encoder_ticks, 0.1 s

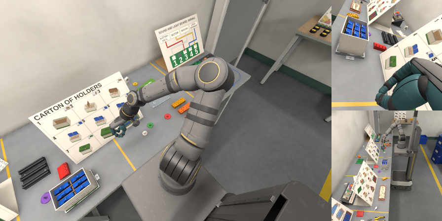R joints 76 47 74 133 -9 29 -53, 355 89 930, -24 17 -96, 54 84 1, 0, tips 14 33 102, 14 44 103, 5 37 61. Torso joints 589. Base. Head -40 55. Camera -5 112 1550, 44 -37 -82, -64 -77 0
2912,2584,2892,3557,1950,2378,1442,0,14,33,102,14,44,103,5,37,61,589,0,0,2048,1593,2673

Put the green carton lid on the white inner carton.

3038,2579,2880,3537,1935,2397,1401,0,13,26,105,12,53,106,5,37,63,589,0,0,2048,1593,2673
